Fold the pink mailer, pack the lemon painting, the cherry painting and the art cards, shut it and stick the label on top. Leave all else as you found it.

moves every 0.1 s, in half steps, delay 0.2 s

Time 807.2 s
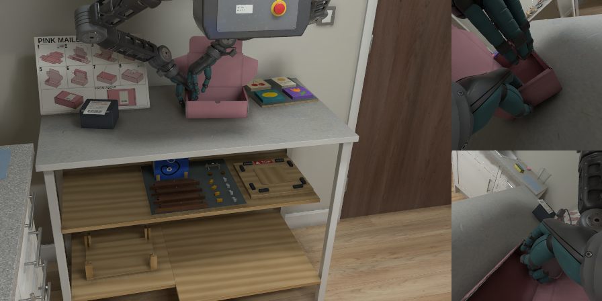C528 R490678706499600502408500461022t514528624i523564627m504565626r487564622e599604739 L473698719500600500400500490010t515467624i521443626m504442625r487443622e395605661

R605500517499514498500i499501499 L479424488t500506500i500491499m500492500
R604500520499514498500t501500500 L456448478
R604502520497516500500t501501500 L441474467
R603502518497516500500 L434488464
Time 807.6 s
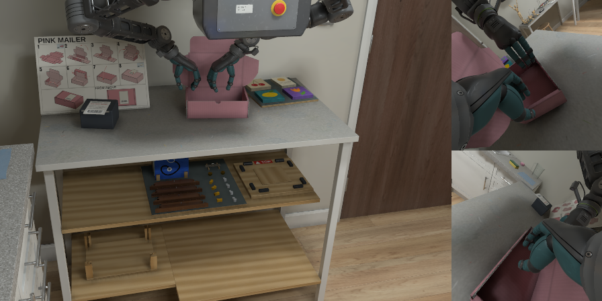C528 R511677710499600502404500471033t515522624i522571626m504570626r487571622e621599732 L470680718500600501401500490033t515477624i521429625m504430625r487429622e390597656

R605500517499516498500t500501500e588448450 L431496464
R603500518500516500500 L433498467
R604500520500516500500 L457500479
R597502518497514500500 L483502490
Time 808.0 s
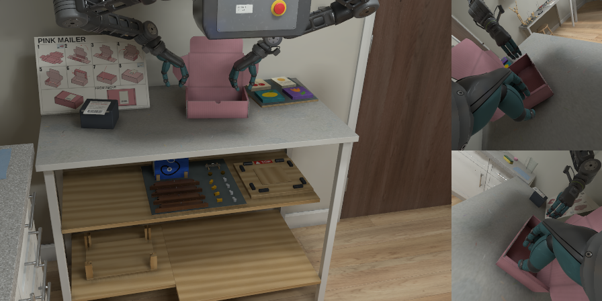C528 R532677714500600501402500482032t515523624i521571626m504570626r487571622e639589722 L457677711500600500401500490033t515477624i521429625m504430625r487429622e385590645

R564500512499510498500
R525500507
hold
hold
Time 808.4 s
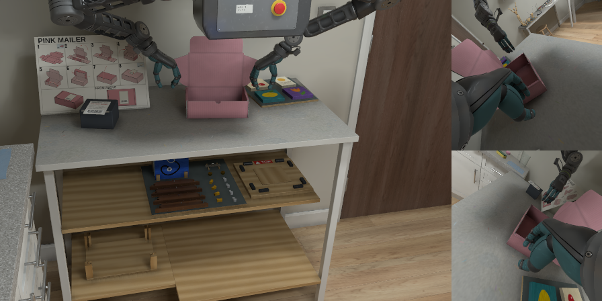C528 R548677717500600500400500491032t515523624i521571626m504570626r487571622e649583713 L453677709500600500401500490033t515477624i521429625m504430625r487429622e385589643

hold
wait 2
L501498502
hold
hold
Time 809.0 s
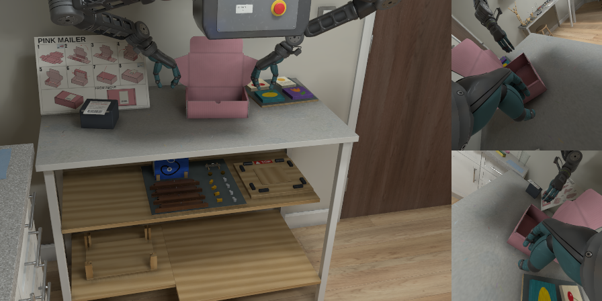C528 R548677717500600500400500490032t515523624i521571626m504570626r487571622e648583713 L453677709500600500401500490033t515477624i521429625m504430625r487429622e385590643

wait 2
Rt500493501i500509500m500504500
Rt498474500i500529497m500520499r500511500
Rt499458494i500547488m500538494r500529498
Rt500454486i499543485m500550485r500547489
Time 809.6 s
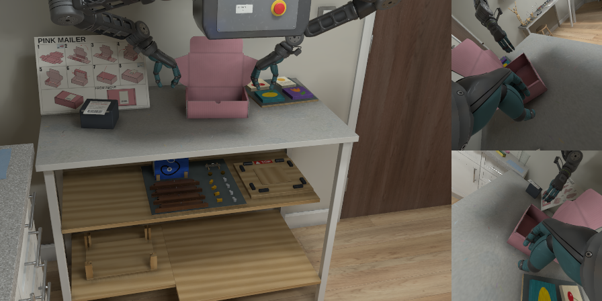C528 R548677717500600500400500490049t514515625i521581626m504576626r487573622e648583713 L453677709500600500401500490033t515477624i521429625m504430625r487429622e385590643

Rt499465484i500532484r501543486
Rt498481487r501528487
Rt501492493m500510494r500513493
Rt502497496r500507495
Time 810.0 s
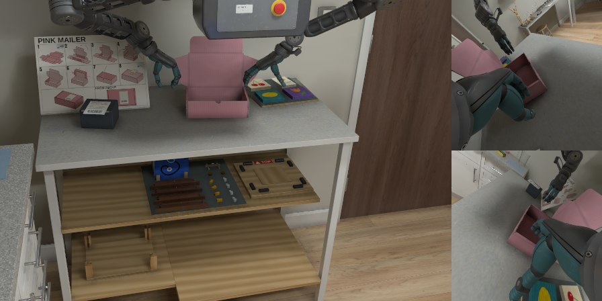C528 R548677717500600500400500490096t513467610i521628608m504625612r488623610e648583713 L453677709500600500401500490033t515477624i521429625m504430625r487429622e385590643

hold
hold
R500498500r500501499e505506496 Le497502502
Re507512492 L500498500e494508499
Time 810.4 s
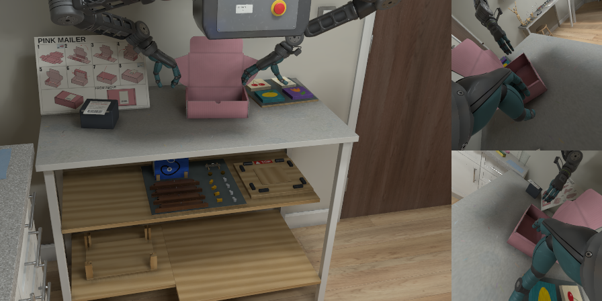C528 R548677717500600500400500490096t515464607i521630607m503631608r488630605e648583713 L453677709500600500401500490033t515477624i521429625m504430625r487429622e385590643

Re510518490 Le494518495
Re510520487 Le496522491
Re510524487 Le496524491
R499500498e510524487 L500500500e497524492
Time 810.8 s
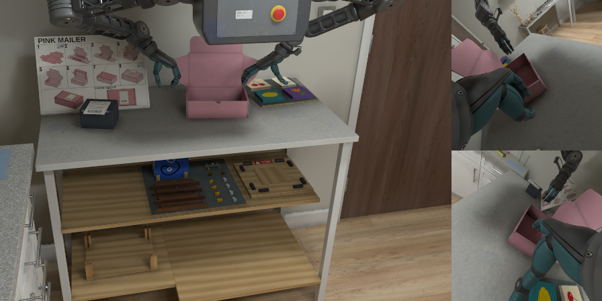C528 R548677717500600500400500490096t515464606i521630607m503631608r488631604e650586711 L453677710500600500401500490033t515477624i521429625m504430625r487429622e384592642

Re509524488 Le495524494
R500500500e507520490 L500500500e496520495
Re507514492 L500502500e498514497
R500500500 Le499508498
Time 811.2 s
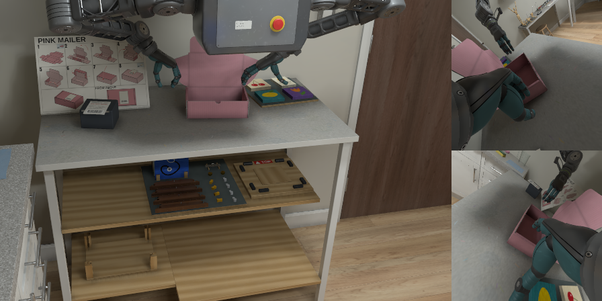C528 R548677717500600500400500490096t515464606i521630607m503631608r488631604e652591709 L453677710500600500401500490033t515477624i521429625m504430625r487429622e383597641

R500502500498500501500
R500502500
L500500500
hold
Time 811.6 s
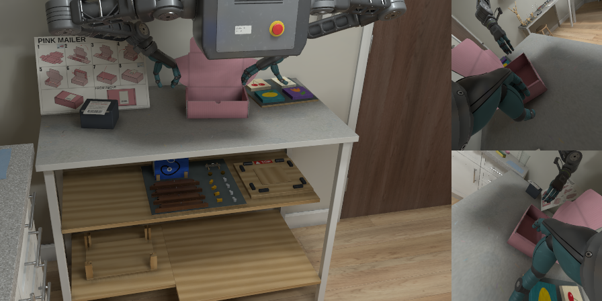C528 R548677717500600500400500490096t515464606i521630607m503631608r488631604e653592708 L453677710500600500401500490033t515477624i521429625m504430625r487429622e383598640

hold
R545504504t500507506i500489509m501489509r500490509
R587508513500498500500t500512510i500487510m501487510r500488510
R603510536500494500500i500487510m500487510r500488510
R578510562500488500500t500508506i500494504m500494504r500494504
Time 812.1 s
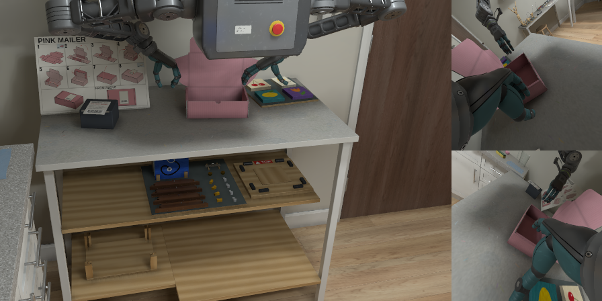C528 R553678718500600500400500490096t515467609i521625612m504626613r488626609e656588701 L453677710500600500401500490033t515477624i521429625m504430625r487429622e383598640

R542508591500486500500t500505503i500495503m500495503r500494504
R512506608500484500500t500504502i500496502
R491506616500484500500t500502501i499500500m500499500
R482514610502484499500t500497498i500497502m500498501
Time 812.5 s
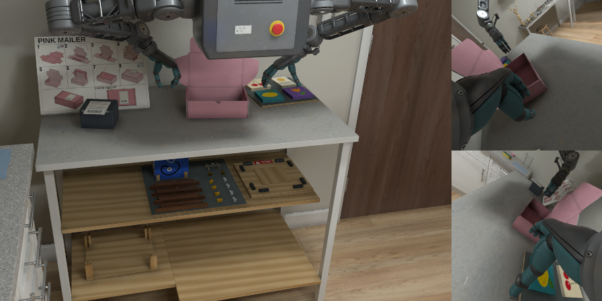C528 R567680731500600500401500483096t515478618i521615619m504615620r488616617e656588702 L453677709500600500401500490033t515477624i521429625m504430625r487429622e383598640

R467542584502484499500t500495497i500499501m500499501e446532582
R454564556502486499500t500501500i500501500m500501500e439534580
R465552526500490500500t500508503i500498500m500499500
R486522508t500502501i500500499m500499500
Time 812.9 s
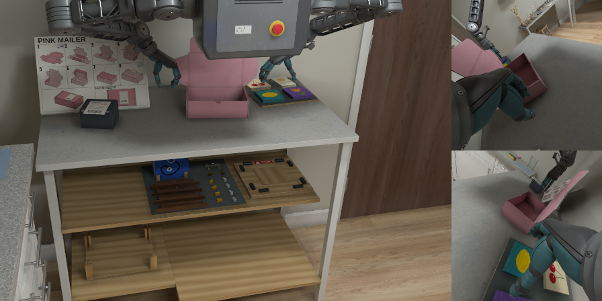C528 R562685751500600500404500472096t515476616i521612620m504613621r488614618e646594718 L453677710500600500401500490033t515477624i521429625m504430625r487429622e383598640

Rt500501501i500498501
Rt500504502i500496502m500497501
Rt500499500i500503499m500501500
R499516498t500499500i500502500m500501500
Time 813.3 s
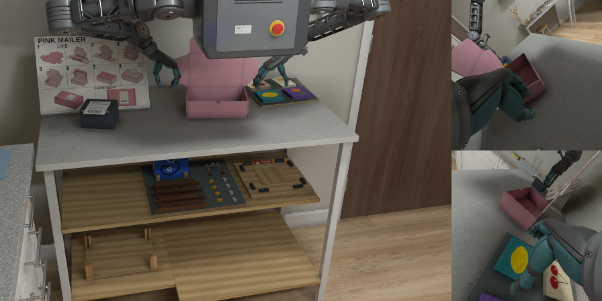C528 R559690753500600500405500469096t515480619i521612620m504613621r488614618e643595720 L453677710500600500401500490033t515477624i521429625m504430625r487429622e383598640

R499542498502498499500t500498499i500503499
R498558497500496500500
R499554498
R500536500
